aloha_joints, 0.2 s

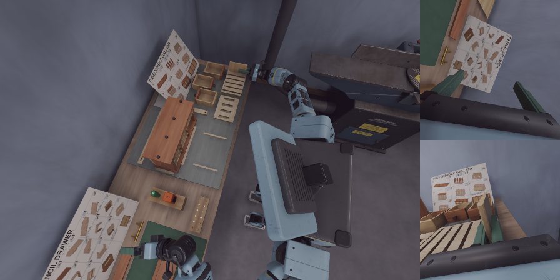R joints 74 77 -120 42 -100 -66 40, 445 -776 72, 100 0 0, 0 -100 0, 8. L joints 110 63 -72 114 40 -81 -23, 598 382 342, 84 28 -46, 43 15 89, 110. Torso joints 461. Base. Camera 338 213 1182, 13 -36 -92, -96 -28 -3
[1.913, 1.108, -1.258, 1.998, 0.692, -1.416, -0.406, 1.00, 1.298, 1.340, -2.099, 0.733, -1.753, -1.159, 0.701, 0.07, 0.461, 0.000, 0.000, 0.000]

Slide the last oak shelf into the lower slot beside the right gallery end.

[1.913, 1.108, -1.258, 1.998, 0.692, -1.416, -0.406, 1.00, 1.301, 1.343, -2.099, 0.736, -1.754, -1.157, 0.700, 0.00, 0.461, 0.000, 0.000, 0.000]
